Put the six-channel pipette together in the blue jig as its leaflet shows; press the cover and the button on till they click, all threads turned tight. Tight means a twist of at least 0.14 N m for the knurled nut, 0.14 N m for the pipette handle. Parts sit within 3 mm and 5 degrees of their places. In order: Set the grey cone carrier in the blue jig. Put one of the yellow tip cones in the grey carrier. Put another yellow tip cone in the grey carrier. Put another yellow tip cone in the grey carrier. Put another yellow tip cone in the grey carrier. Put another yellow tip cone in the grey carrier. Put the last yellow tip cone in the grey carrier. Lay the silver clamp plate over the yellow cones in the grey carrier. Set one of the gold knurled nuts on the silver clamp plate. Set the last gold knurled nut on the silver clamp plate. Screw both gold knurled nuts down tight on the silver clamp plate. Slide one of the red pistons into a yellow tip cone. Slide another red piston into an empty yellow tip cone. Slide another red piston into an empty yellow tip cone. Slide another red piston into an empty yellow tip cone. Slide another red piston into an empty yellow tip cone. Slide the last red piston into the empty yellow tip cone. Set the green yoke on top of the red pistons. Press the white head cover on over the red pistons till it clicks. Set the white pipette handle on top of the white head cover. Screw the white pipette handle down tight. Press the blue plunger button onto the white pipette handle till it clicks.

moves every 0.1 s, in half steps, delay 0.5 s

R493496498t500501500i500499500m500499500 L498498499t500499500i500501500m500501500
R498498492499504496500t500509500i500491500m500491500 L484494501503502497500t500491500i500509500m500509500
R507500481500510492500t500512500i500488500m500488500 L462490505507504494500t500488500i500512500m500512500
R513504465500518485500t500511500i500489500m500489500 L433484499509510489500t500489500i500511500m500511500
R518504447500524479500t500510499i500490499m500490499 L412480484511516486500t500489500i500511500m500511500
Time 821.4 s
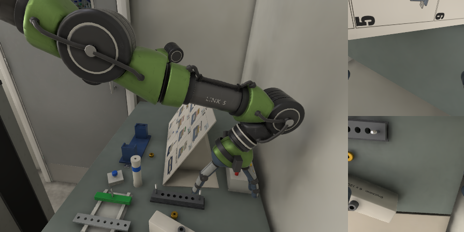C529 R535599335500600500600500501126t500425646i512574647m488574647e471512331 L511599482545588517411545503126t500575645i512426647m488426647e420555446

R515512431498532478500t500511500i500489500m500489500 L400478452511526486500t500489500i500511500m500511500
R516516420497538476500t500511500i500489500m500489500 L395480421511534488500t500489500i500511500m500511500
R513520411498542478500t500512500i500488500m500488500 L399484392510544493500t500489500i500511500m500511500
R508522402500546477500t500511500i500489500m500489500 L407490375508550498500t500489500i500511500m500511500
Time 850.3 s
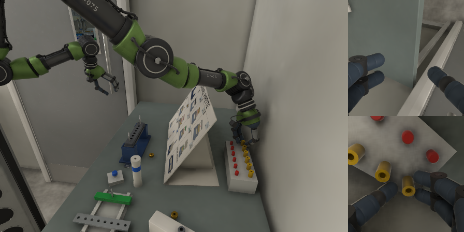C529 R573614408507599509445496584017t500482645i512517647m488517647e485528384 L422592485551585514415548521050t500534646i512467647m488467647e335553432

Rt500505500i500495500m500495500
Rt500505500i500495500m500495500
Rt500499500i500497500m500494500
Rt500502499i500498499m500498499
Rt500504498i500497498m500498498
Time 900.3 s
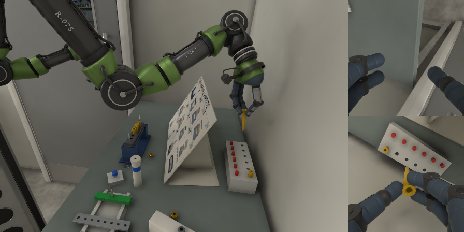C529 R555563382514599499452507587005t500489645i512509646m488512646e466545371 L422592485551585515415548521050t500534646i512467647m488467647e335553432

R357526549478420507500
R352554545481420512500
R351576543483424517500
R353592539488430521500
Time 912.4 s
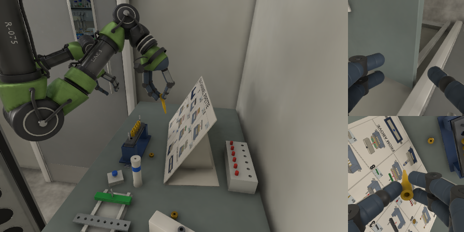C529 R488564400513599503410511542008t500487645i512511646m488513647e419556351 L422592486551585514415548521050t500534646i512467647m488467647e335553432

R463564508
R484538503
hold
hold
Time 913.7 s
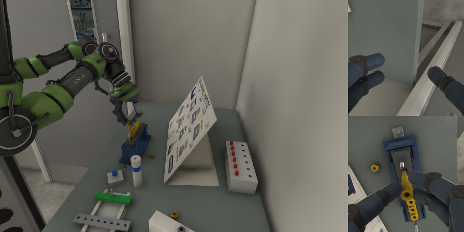C529 R461592406496600501404496526008t500487645i512511646m488513647e414553333 L422592485551585514415548521050t500534646i512467647m488467647e335553432

R498536499
R498538499
R500538500
R500538500
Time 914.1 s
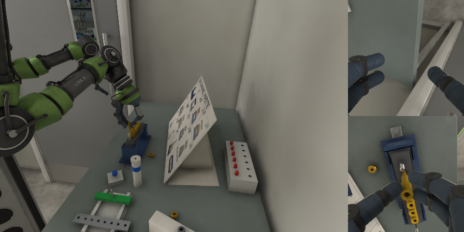C529 R461595406494600502404493526008t500487645i512511646m488513647e412553332 L422592485551585514415548521050t500534646i512467647m488467647e335553432

R500534500
R499524497
hold
hold
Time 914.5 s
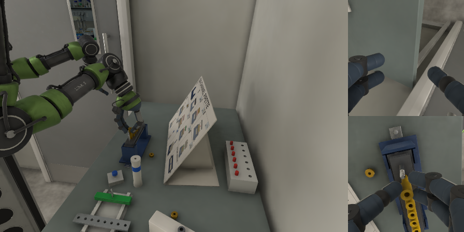C529 R461601406494600502404493526008t500487645i512511646m488513647e412553331 L422592485551585514415548521050t500534646i512467647m488467647e335553432

hold
hold
hold
R500500500t500501500m500496499
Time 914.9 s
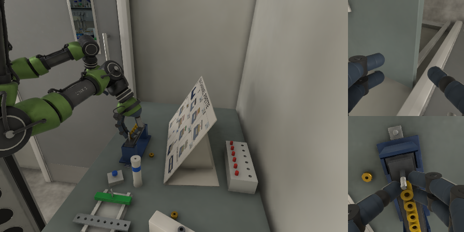C529 R461606406494600502404493526008t500487645i512511646m488513647e412553331 L422592485551585514415548521050t500534646i512467647m488467647e335553432

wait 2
R500502500t500501500m500498499
Rt500501500m500501500
Rt500499500i500502500m500502500
R500498500t500497500i500503500m500503500
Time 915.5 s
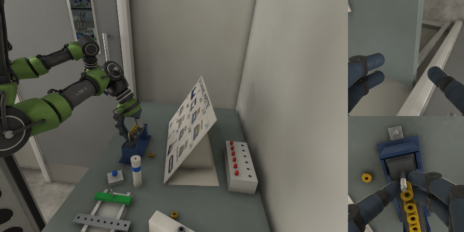C529 R461606406494600503404493526008t500487645i512511646m488513647e412553331 L422592485551585514415548521050t500534646i512467647m488467647e335553432

R498492499t500495500i500505500m500504500
R498484499t500491500i500509500m500508500
R498470499t500489500i500512501m500510500
R499454497500504500500t500491500
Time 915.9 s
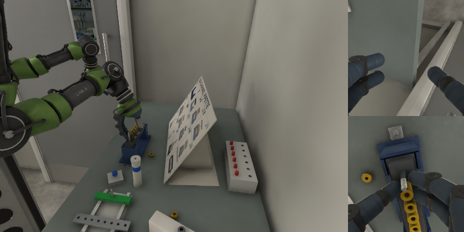C529 R461606406494600503404493526009t500487645i512511646m488514647e412553331 L422592485551585514415548521050t500534646i512467647m488467647e335553432

R501430498500512500500i500507501m500505500
R504414495500520500500
R509414493500524500500t500499500i500502500
R514428486500524500500
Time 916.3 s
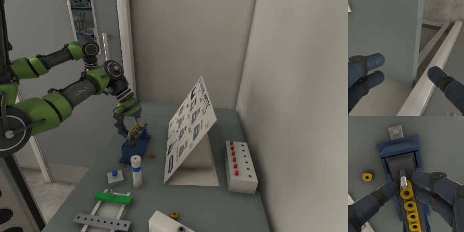C529 R461605406494600503404493526021t500480645i512518646m488520647e412553331 L422592485551585514415548521050t500534646i512467647m488467647e335553432

R522454480498522499500
R528478474498518499500
R534502470498516499500
R534516470500514500500
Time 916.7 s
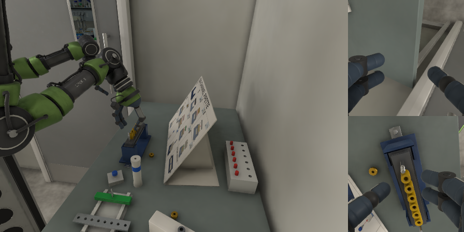C529 R462594406494600503406493533036t500473645i512526647m488526647e412553332 L422592485551585514415548521050t500534646i512467647m488467647e335553432

R523518478
R511512487
hold
hold
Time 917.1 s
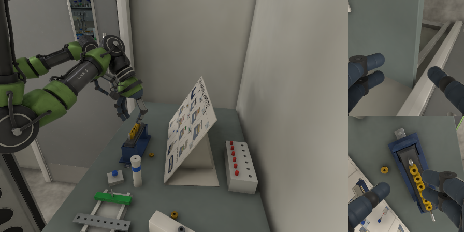C529 R465586403495600504410494544036t500473645i512527647m488526647e413554336 L422592486551585514415548521050t500534646i512467647m488467647e335553432

hold
R498498499 L498498499
R498488499e502490501 L498488499e500488500
R498472499e501474503 L498472499e500472500
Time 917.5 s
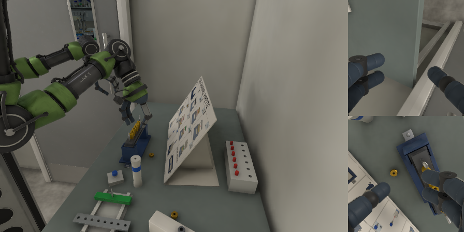C529 R469589399495600504413493548036t500473645i512527647m488526647e410554337 L422592485551585514415548521050t500534646i512467647m488467647e335553432

R500456500e501458503 L500456500e500456500
R500452500e502450501 L500452500e500450500
R498460499e500458500 L498460499e500458500
hold
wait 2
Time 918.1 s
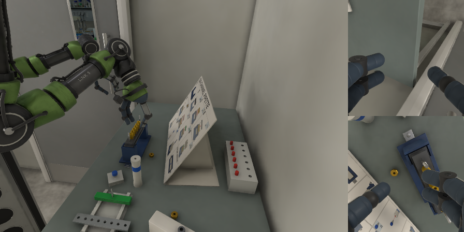C529 R469587399495600504413494548036t500473645i512527647m488526647e410552336 L422590485551585514415548521050t500534646i512467647m488467647e335552432

hold
B495502496
B484506486
B469512473
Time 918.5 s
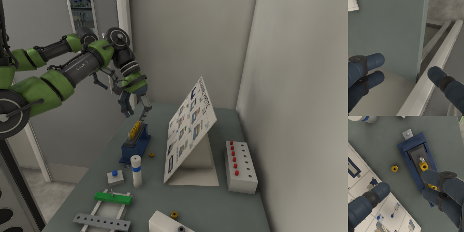C529 R469580399495600504413494548036t500473645i512527647m488526647e410545336 L422584486551585514415548521050t500534646i512467647m488467647e335545432

B457517462
B448521454
L488496497 B443523450
B442523449
